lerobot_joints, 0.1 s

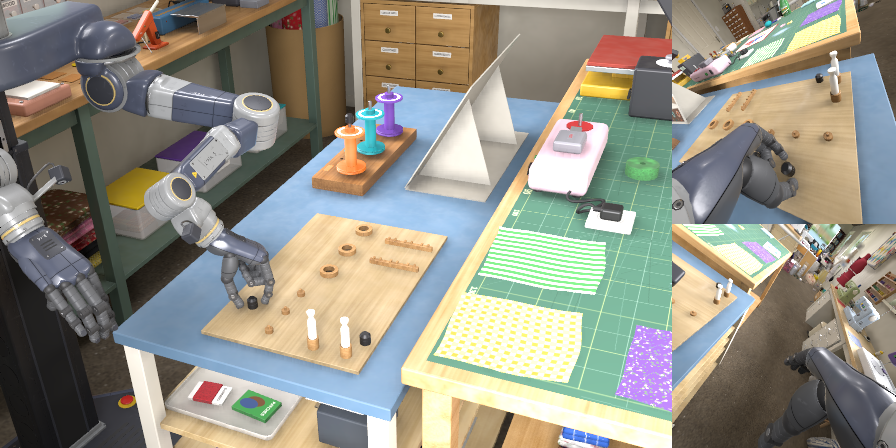R joints 43 49 -34 118 35 -115 18, 457 -258 173, 0 0 -100, 100 0 0, 96, tips 15 -12 123, 21 106 124, 4 106 125, -13 107 122, -28 104 102. L joints 16 75 -97 94 38 -98 126, 512 56 25, 13 -12 -98, -72 -70 0, 17, tips 15 -25 124, 15 -70 126, 6 -43 74, -10 -40 66, -21 -39 60. Torso joints 527. Base. Camera 1282 -827 808, -48 73 -48, 85 53 -5
{"right_j1.pos": 43.1, "right_j2.pos": 48.8, "right_j3.pos": -34.3, "right_j4.pos": 118.3, "right_j5.pos": 34.7, "right_j6.pos": -115.3, "right_j7.pos": 17.9, "right_grip.pos": 100, "right_thumb_x.pos": 15.0, "right_thumb_y.pos": -11.9, "right_thumb_z.pos": 123.1, "right_index_x.pos": 21.1, "right_index_y.pos": 105.6, "right_index_z.pos": 124.2, "right_middle_x.pos": 4.0, "right_middle_y.pos": 106.2, "right_middle_z.pos": 125.3, "right_ring_x.pos": -12.5, "right_ring_y.pos": 106.7, "right_ring_z.pos": 121.6, "right_little_x.pos": -28.2, "right_little_y.pos": 104.4, "right_little_z.pos": 102.2, "left_j1.pos": 16.3, "left_j2.pos": 74.6, "left_j3.pos": -96.8, "left_j4.pos": 93.5, "left_j5.pos": 37.9, "left_j6.pos": -97.8, "left_j7.pos": 125.8, "left_grip.pos": 17, "left_thumb_x.pos": 15.3, "left_thumb_y.pos": -24.8, "left_thumb_z.pos": 124.0, "left_index_x.pos": 15.4, "left_index_y.pos": -69.6, "left_index_z.pos": 125.6, "left_middle_x.pos": 5.8, "left_middle_y.pos": -43.4, "left_middle_z.pos": 73.7, "left_ring_x.pos": -9.7, "left_ring_y.pos": -40.2, "left_ring_z.pos": 65.8, "left_little_x.pos": -21.1, "left_little_y.pos": -38.9, "left_little_z.pos": 59.7, "t1.pos": 527.2, "forward.pos": 0.0, "left.pos": 0.0, "turn_left.pos": 0.0}

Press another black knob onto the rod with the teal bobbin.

{"right_j1.pos": 43.1, "right_j2.pos": 48.8, "right_j3.pos": -34.3, "right_j4.pos": 118.2, "right_j5.pos": 34.7, "right_j6.pos": -115.3, "right_j7.pos": 17.9, "right_grip.pos": 100, "right_thumb_x.pos": 14.9, "right_thumb_y.pos": -11.9, "right_thumb_z.pos": 123.1, "right_index_x.pos": 21.1, "right_index_y.pos": 105.6, "right_index_z.pos": 124.3, "right_middle_x.pos": 3.9, "right_middle_y.pos": 106.2, "right_middle_z.pos": 125.3, "right_ring_x.pos": -12.6, "right_ring_y.pos": 106.7, "right_ring_z.pos": 121.6, "right_little_x.pos": -28.2, "right_little_y.pos": 104.3, "right_little_z.pos": 102.2, "left_j1.pos": 16.3, "left_j2.pos": 74.6, "left_j3.pos": -96.7, "left_j4.pos": 93.5, "left_j5.pos": 37.9, "left_j6.pos": -97.8, "left_j7.pos": 125.8, "left_grip.pos": 11, "left_thumb_x.pos": 15.3, "left_thumb_y.pos": -28.8, "left_thumb_z.pos": 124.0, "left_index_x.pos": 15.4, "left_index_y.pos": -64.5, "left_index_z.pos": 125.6, "left_middle_x.pos": 5.7, "left_middle_y.pos": -43.7, "left_middle_z.pos": 73.9, "left_ring_x.pos": -9.8, "left_ring_y.pos": -40.1, "left_ring_z.pos": 65.5, "left_little_x.pos": -20.9, "left_little_y.pos": -38.8, "left_little_z.pos": 59.7, "t1.pos": 527.2, "forward.pos": 0.0, "left.pos": 0.0, "turn_left.pos": 0.0}
